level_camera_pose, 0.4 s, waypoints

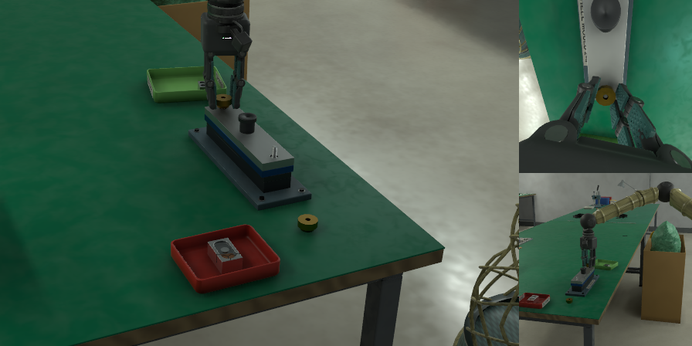R -40 622 1448, 0 100 0, -99 0 -16, 29. Base. Camera 716, 2 47 88, 100 -4 0
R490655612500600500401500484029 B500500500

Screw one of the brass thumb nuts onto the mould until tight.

R490656612500600500401500485042
